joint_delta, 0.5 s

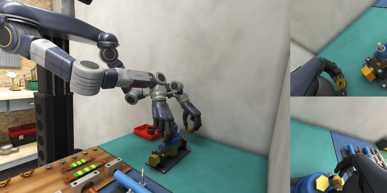R joints -19 69 -77 51 31 -101 112, 535 80 107, 0 0 -100, 70 -72 0, 35, tips 13 22 124, 25 72 125, 7 71 125, -10 40 61, -22 39 56. L joints 53 37 -49 80 37 -68 -15, 567 328 74, 0 0 -100, -98 19 0, 20, tips 15 -30 124, 25 -65 126, 6 -64 125, -10 -43 56, -22 -42 51. Torso joints 647. Base. Camera 757 -441 353, -52 84 -16, 84 53 5

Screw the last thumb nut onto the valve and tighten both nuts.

R726494382757520788095499t501501500i500499500m500500500r500500503l501500503 L500500500499501500499485t501488497i499506499m500505498r500500500l501501501 B500500500
